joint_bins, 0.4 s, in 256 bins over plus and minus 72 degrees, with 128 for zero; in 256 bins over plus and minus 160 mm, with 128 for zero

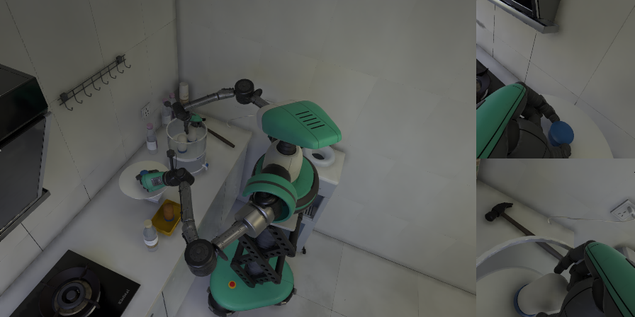R joints 100 32 -113 73 83 -107 148, 525 -285 238, 0 0 -100, -35 -94 0, 38, tips 16 11 124, 15 83 125, 7 44 68, -10 41 59, -22 41 54. L joints 72 63 -76 127 -159 69 -37, 544 167 345, 63 -52 -58, -63 -77 -1, 18, tips 14 -24 124, 15 -69 125, 6 -45 63, -10 -43 56, -22 -42 51. Torso joints 361. Base. Camera 21 874 1366, 13 -67 -73, -95 -30 11

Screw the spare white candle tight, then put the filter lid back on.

134 133 128 139 122 130 117 103 127 128 128 128 128 128 128 127 131 128 127 133 128 127 130 128 128 128 128 128 128 128 6 128 128 128 128 128 128 128 128 128 128 128 128 128 128 128 128 128 128 128
